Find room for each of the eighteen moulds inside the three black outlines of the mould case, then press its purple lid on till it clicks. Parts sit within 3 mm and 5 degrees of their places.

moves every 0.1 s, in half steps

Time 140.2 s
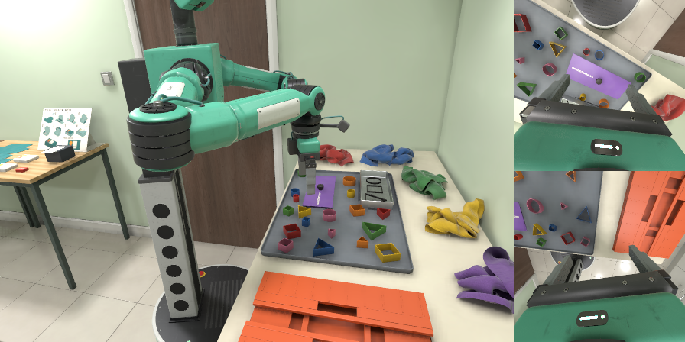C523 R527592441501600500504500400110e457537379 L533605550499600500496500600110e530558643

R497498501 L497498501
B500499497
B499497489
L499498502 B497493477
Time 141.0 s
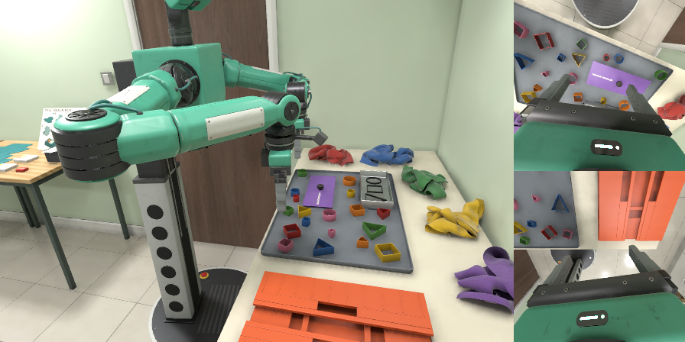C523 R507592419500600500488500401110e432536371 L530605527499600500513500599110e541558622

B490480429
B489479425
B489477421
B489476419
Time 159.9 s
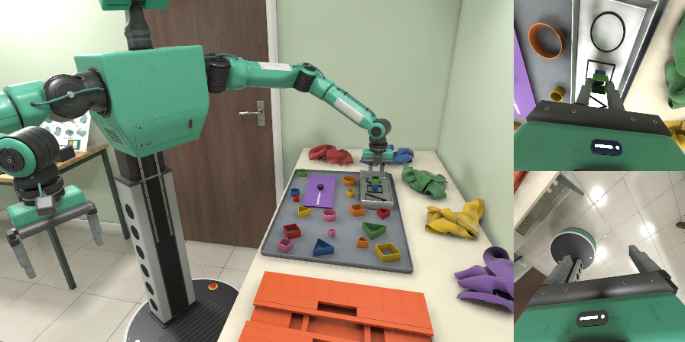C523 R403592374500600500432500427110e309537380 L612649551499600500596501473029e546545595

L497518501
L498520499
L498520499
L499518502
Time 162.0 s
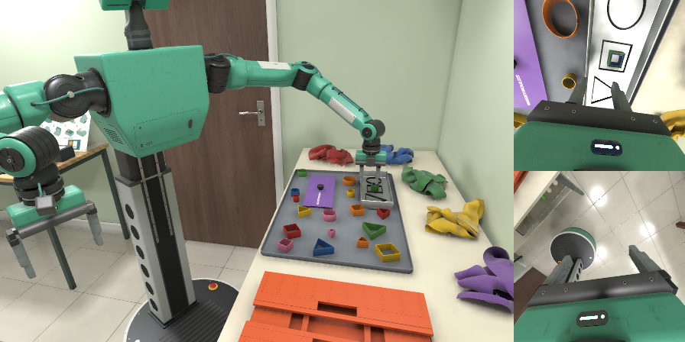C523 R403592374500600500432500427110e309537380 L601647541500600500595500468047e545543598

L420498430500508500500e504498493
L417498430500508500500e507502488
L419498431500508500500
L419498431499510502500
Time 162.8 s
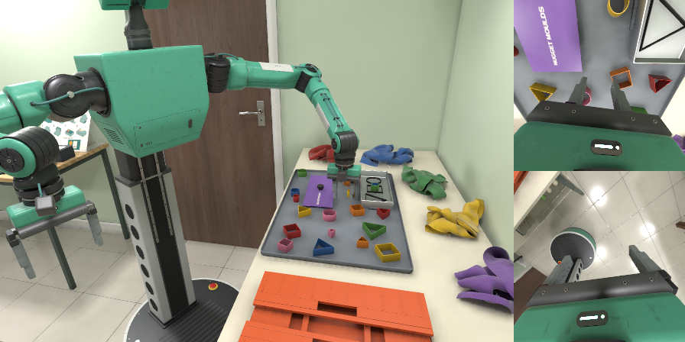C523 R403592374500600500432500427110e310537380 L568647511500600500590500456047e548546590

L420498430499508502500
L420498430499510502500
L419498431500510500500
L421498432500510500500
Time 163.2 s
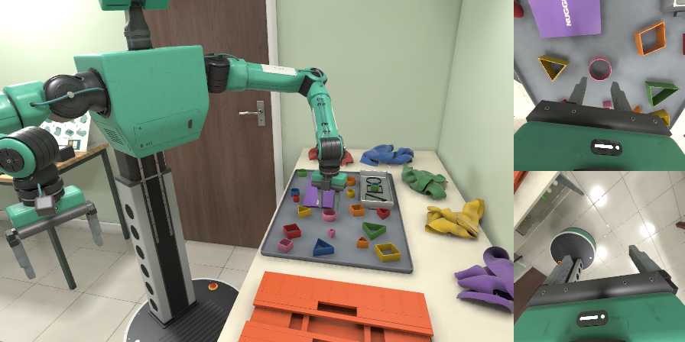C523 R403592374500600500432500427110e310537380 L551647496500600500587500450047e552550580

L422498431500508500500
L422500431500508500500e513524425
L422500431500510500500e511522420
L421498432500510500500e507524420
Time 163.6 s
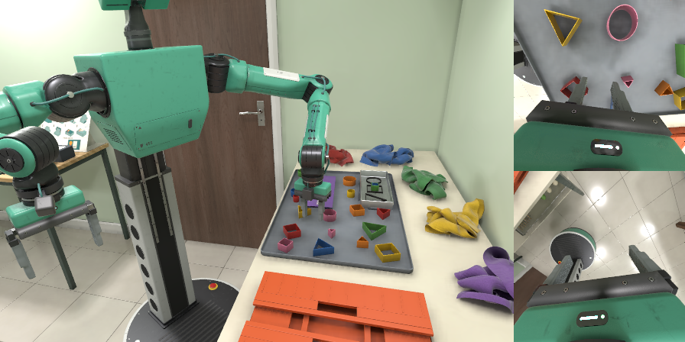C523 R403592374500600500432500427110e309537380 L535647481500600500583500445047e554555565

L422498433500508500500e503526418
L425500437500508500500e499526418
L432504441500510500500e494528422
L442508451499510502500e492524434
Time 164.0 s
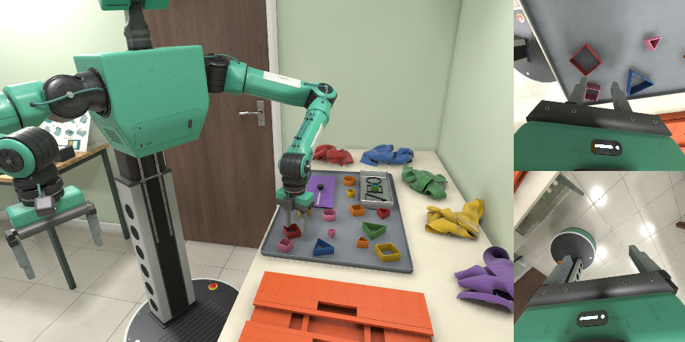C523 R403592374500600500432500427110e309537380 L520647467500600500580500439047e554560548

L455514462499508502500e492520448
L469514477500506500500
L481510485498506499500
L492504493
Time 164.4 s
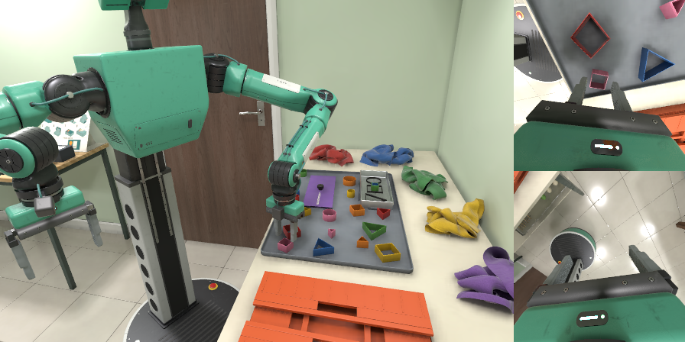C523 R403593374501600500432500427110e309536380 L512650461500600500576500435047e553564539

hold
L499500502
hold
L499502502
L498516504
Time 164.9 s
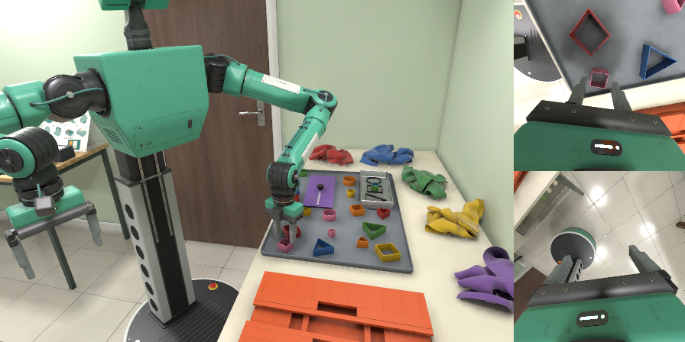C523 R403592374501600500432500427110e309536380 L512651460500600500576500435047e552564539

L498532504500502500500
L498530504
L501518503
L501506503
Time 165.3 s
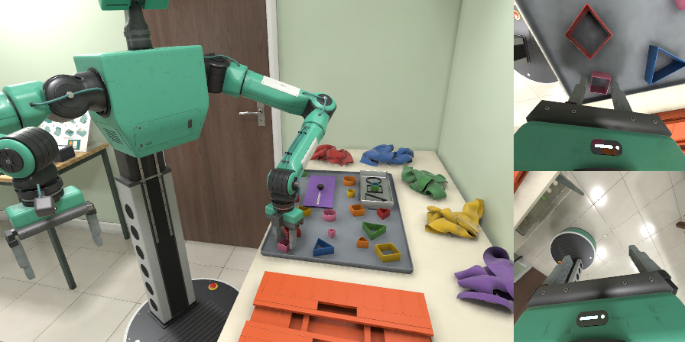C523 R403592374501600500432500427110e309536380 L512656461500600500575500434047e551567538

hold
hold
L501500503500500500486
hold
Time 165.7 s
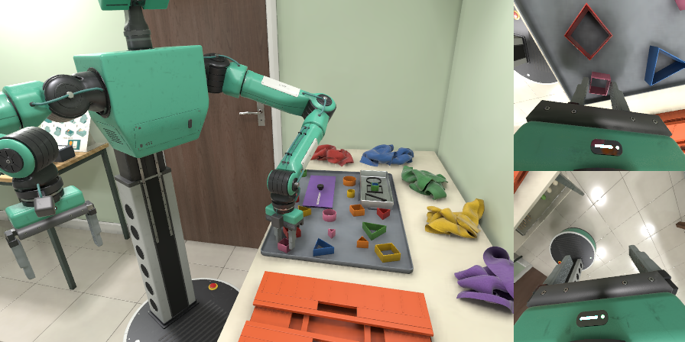C523 R403592374501600500432500427110e309536380 L512657461500600500575500434035e551567538

hold
hold
L499482502
L499452502
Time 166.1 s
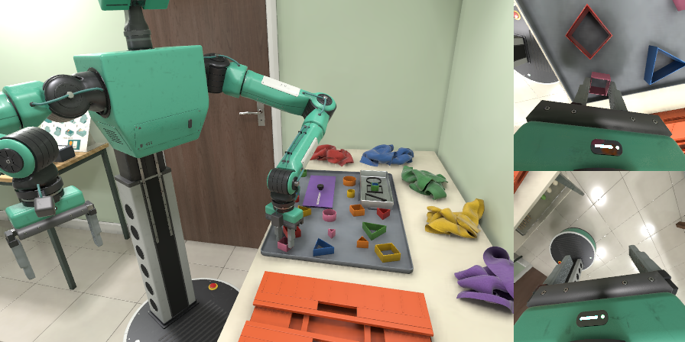C523 R403593374501600500432500427110e309537380 L512654461500600500575500434035e551567538

L509434509500498500500
L522438523500496500500
L541458542500494500500e515462551
L563478561500492500500
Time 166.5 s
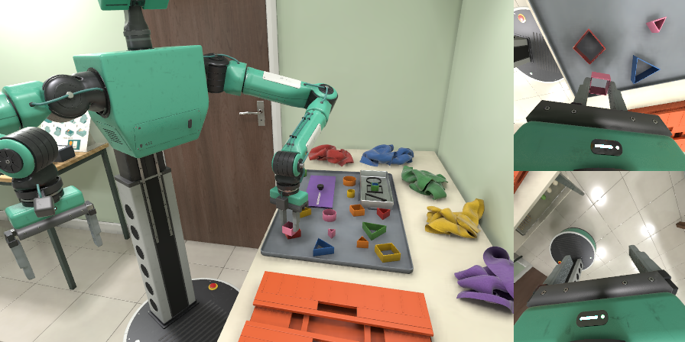C523 R403593374501600500432500427110e309536380 L518643466500600500578500437035e554560545

L576494570500490500500
L578500574500490500500
L578500574500492500500
L579498572500492500500
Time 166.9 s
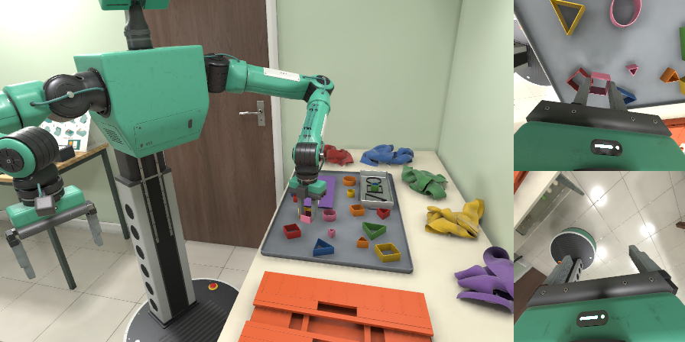C523 R403592374501600500432500427110e309536380 L535643481500600500581500442035e555554564

L579498572500490500500e492468573
L579498572500490500500
L577498571500492500500
L577500571500492500500
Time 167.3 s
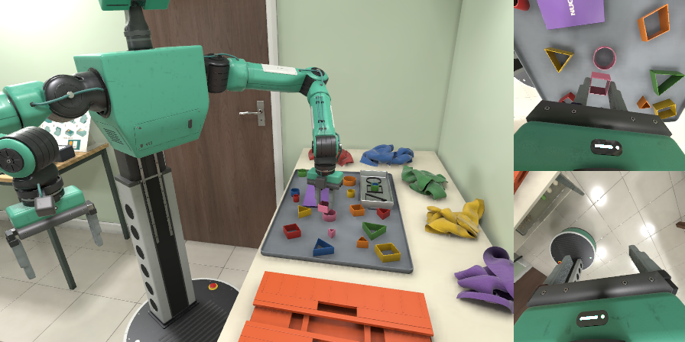C523 R403592374501600500432500427110e309537380 L551643496500600500585500447035e552549579

L577500573500490500500
L578498574500490500500
L579498572500490500500
L577498571501492498500
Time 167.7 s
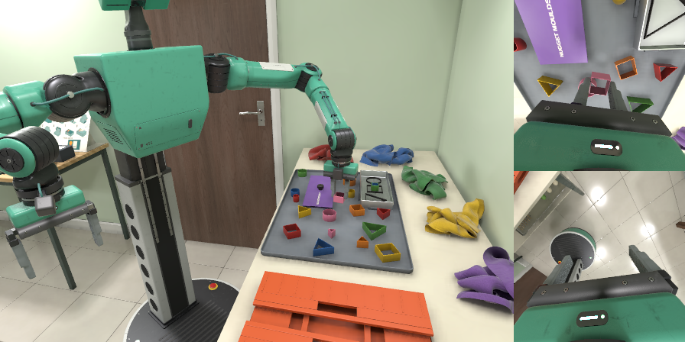C523 R403592374501600500432500427110e309537380 L568643511499600500589501454035e548545591

L577498571501492498500
L577498571500492500500e488486527
L579498572500490500500e492484519
L579498572499490497500
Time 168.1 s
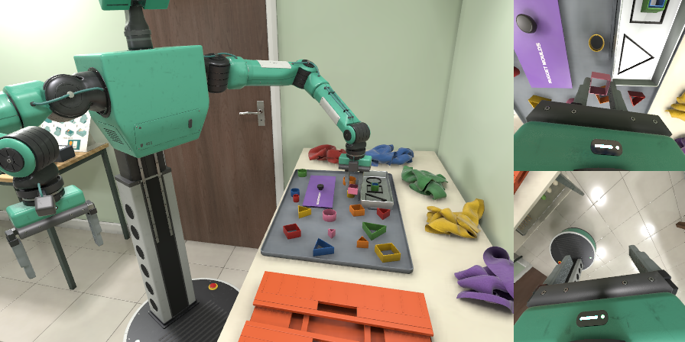C523 R403592374501600500432500427110e309537380 L585643526500600500591500459035e546542597

L577498571499490497500
L577498573500492500500
L576500570500492500500
L572502564500492500500
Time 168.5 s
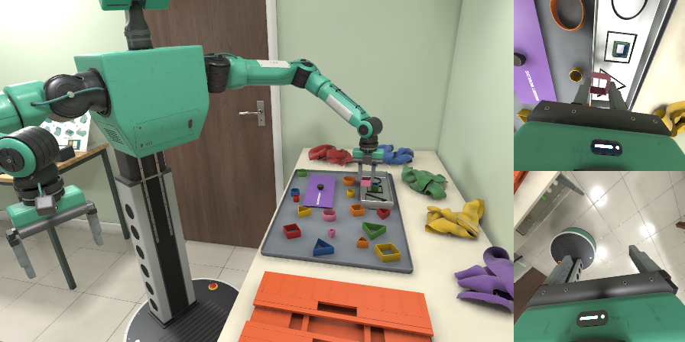C523 R403592374501600500432500427110e309537380 L601644541500600500594500465035e544542599

L563506556501490498500
L550510547501490498500
L536512535501492498500
L524510522501494498500
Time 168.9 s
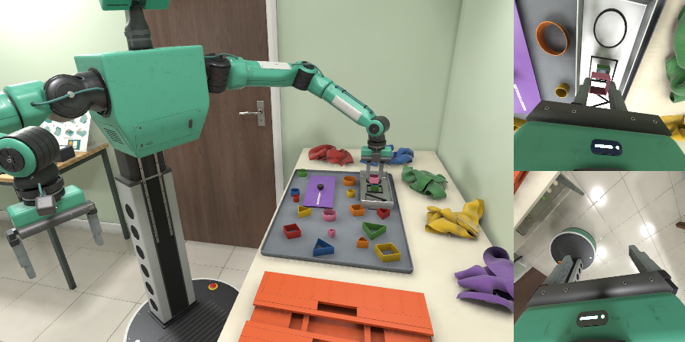C523 R403592374500600500432500427110e309537380 L611646550500600500596500471035e545543597

L513506514500496500500
L503502506
hold
L498498499
hold
L498500499
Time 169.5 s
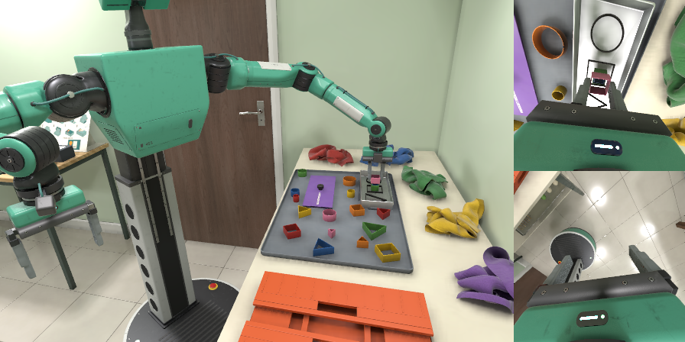C523 R403592374500600500432500427110e309537380 L612647551500600500596500472035e545544596

L498504499500498500500
L498506499
L498506499
L500508500
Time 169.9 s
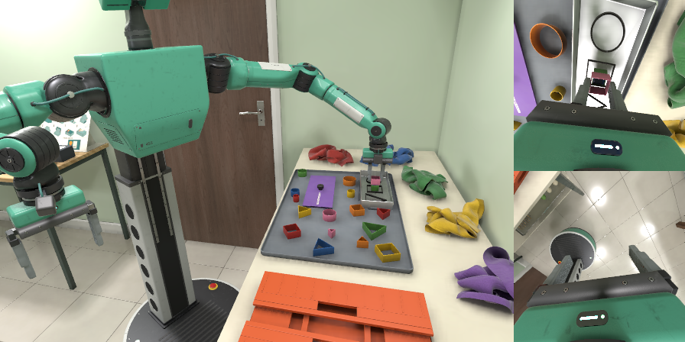C523 R403592374500600500432500427110e309537380 L612648551499600500596501473035e546545596

L499512502
L497516501e508502486
L497520501e505504487
L498520499
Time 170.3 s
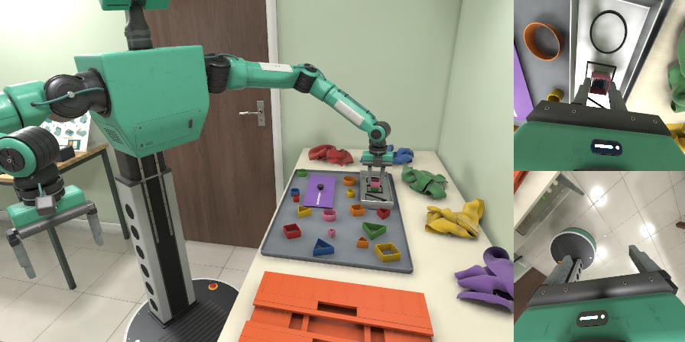C523 R403592374500600500432500427110e309537380 L612652551500600500596500473035e547546594

L497520501
L500512500
L499506502
L497502501
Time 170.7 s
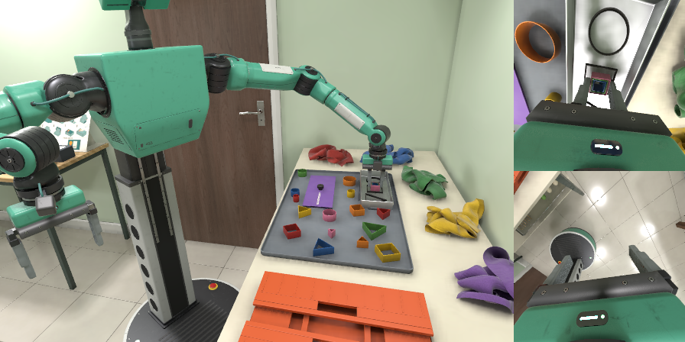C523 R403592374500600500432500427110e309537380 L612656551499600500596501473035e547548592

hold
hold
L498498499500500500509
hold
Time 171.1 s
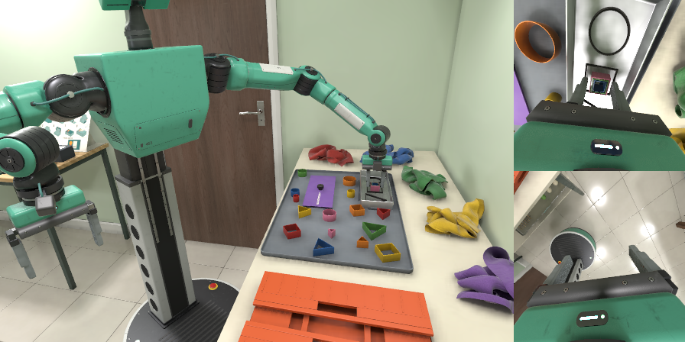C523 R403592374500600500432500427110e309537380 L612656551499600500596501473044e547548592

hold
L499498502
L499486502
L497466501
L490454490498498499500
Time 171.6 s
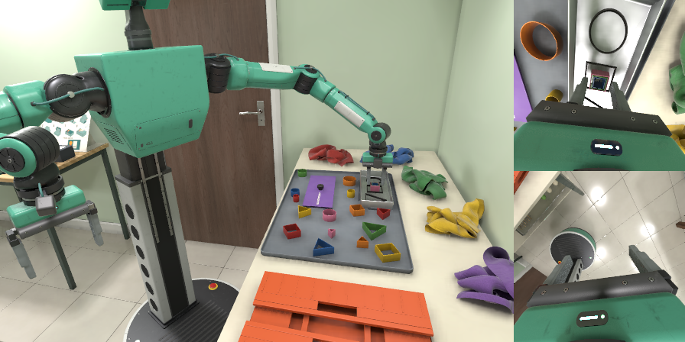C523 R403592374500600500432500427110e309537380 L612652550500600500596500473044e547547593

L476460473500492500500
L463472451500488500509
L451486435500486500500
L443496424500486500500
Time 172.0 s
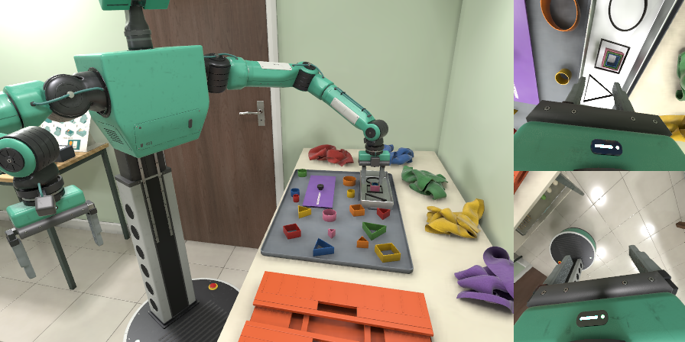C523 R403592374500600500432500427110e309537380 L604647540500600500598500481053e546544596

L441498420500484500500e511500479
L442498421500484500500e515498472
L441498423500484500500e512506473
L442500426499484502500e511512472
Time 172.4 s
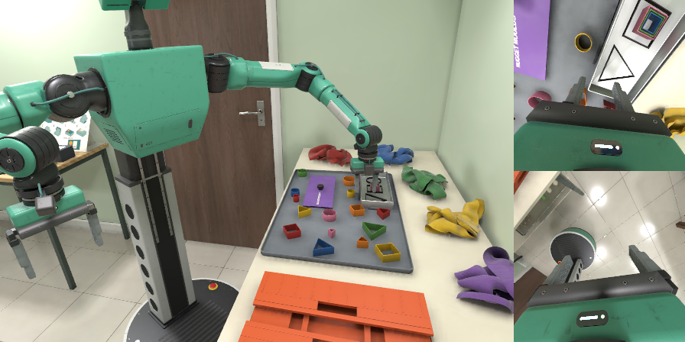C523 R403592374500600500432500427110e310537380 L592647523500600500600500493053e548544591

L448502429499484502500e514512466
L454506439500484500500e514510465
L461510450500484500500
L472510464500486500500
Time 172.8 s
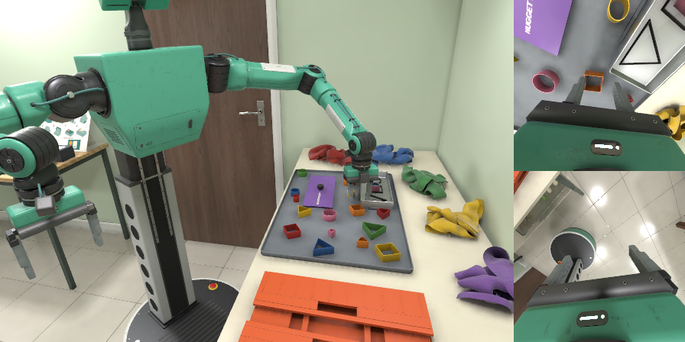C523 R403592374500600500432500427110e310537380 L584649510500600500600500505053e551546585

L479512475499488502500
L489508487500492500500
hold
hold
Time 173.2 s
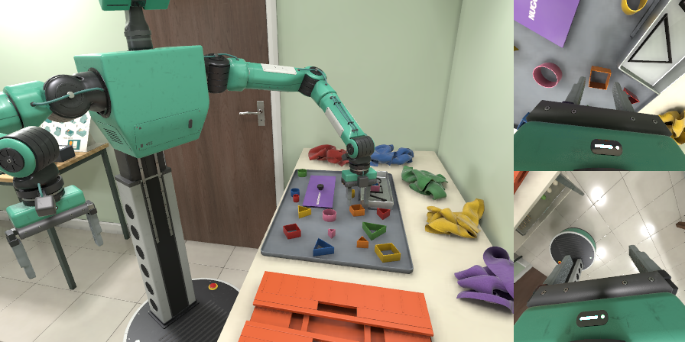C523 R403592374500600500432500427110e309537380 L582651508500600500600500510053e551548582

hold
L499516502
L497534501
L497534501
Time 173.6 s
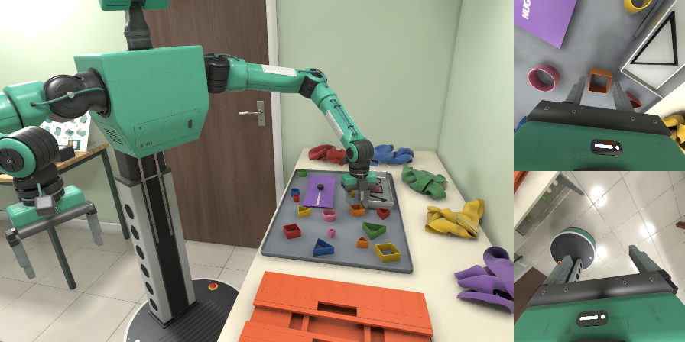C523 R403592374500600500432500427110e309537380 L581655508500600500600500509053e551550581

L499518502
L499506502
hold
hold
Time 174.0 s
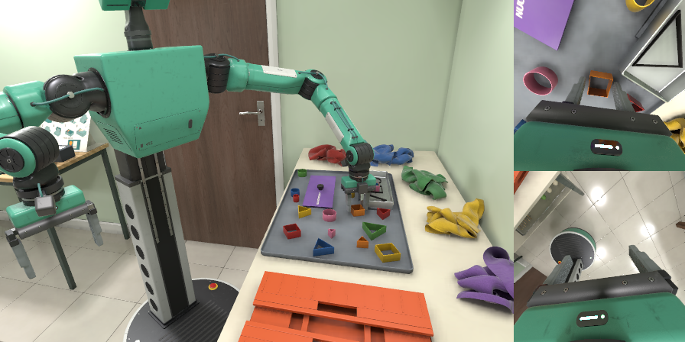C523 R403592374501600500432500427110e309537380 L582657508500600500600500509053e551551580

L500498500500500500485
hold
hold
hold
L497492501
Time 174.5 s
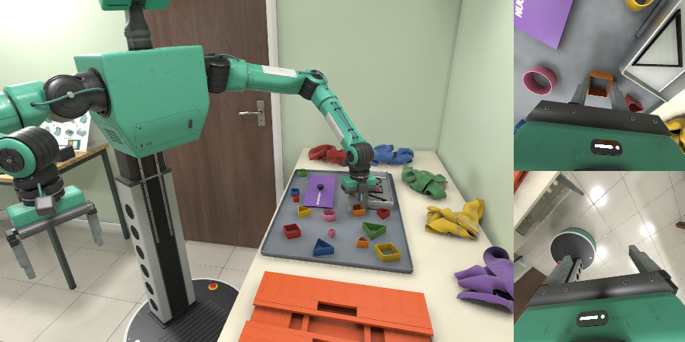C523 R403592374500600500432500427110e309537380 L582657508500600500600500509040e551551580

L497468501
L500440504500502500500
L508434518500506500500
L520446534500510500500
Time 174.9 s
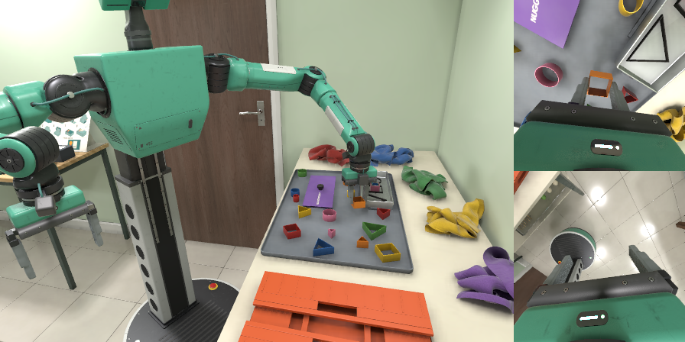C523 R403592374500600500432500427110e309537380 L582647509500600500600500508040e551547585

L538468557500512500500
L551486573500514500500e490480531
L556496582500516500500
L557498583500516500500
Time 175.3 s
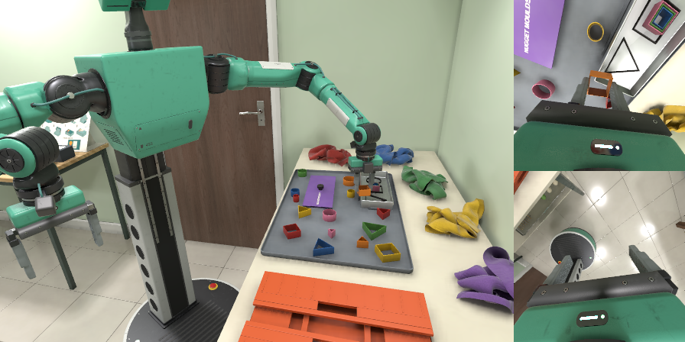C523 R403592374500600500432500427110e309537380 L592643522500600500600500497040e548543592

L556500585500516500500
L556498582500516500500
L553500579500516500500
L548504571501516498500
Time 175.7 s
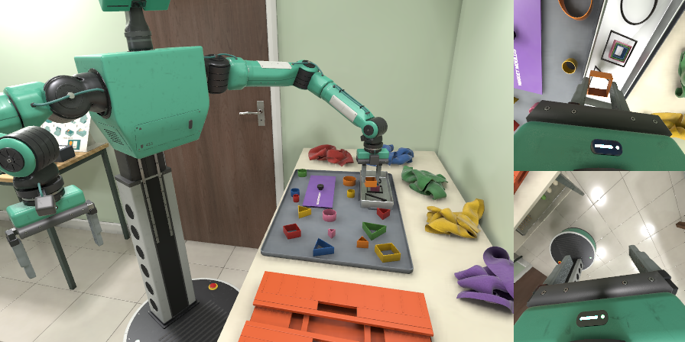C523 R403592374501600500432500427110e309537380 L604643540499600500599501486040e546543597

L541508559499516497500
L532512547499516497500
L522512535500512500500
L514510521500510500500
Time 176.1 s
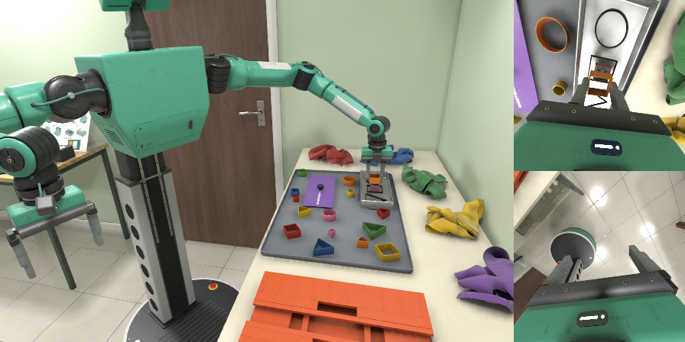C523 R403592374500600500432500427110e309537380 L611646550500600500597500475040e545544597

L506504510
L499500502501502498500
hold
hold
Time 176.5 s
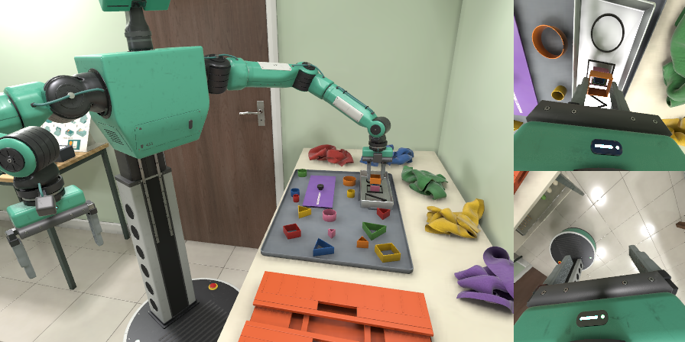C523 R403592374500600500432500427110e310537380 L612647551500600500596500472040e545544597

L500500500
L500504500
L498508499
L497508501
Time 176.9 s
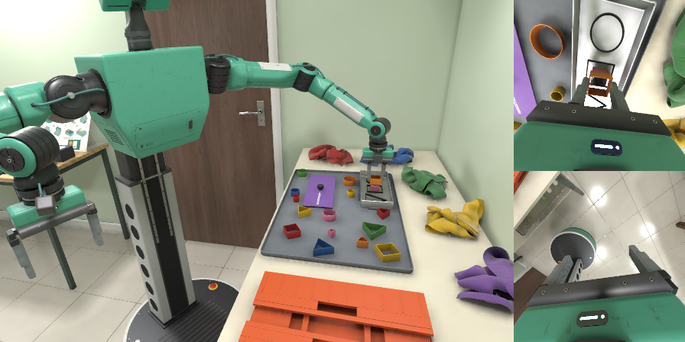C523 R403592374500600500432500427110e310537380 L612648551500600500596500472040e546545596

L497512501e508502486
L499514502
L500518500
L497522501
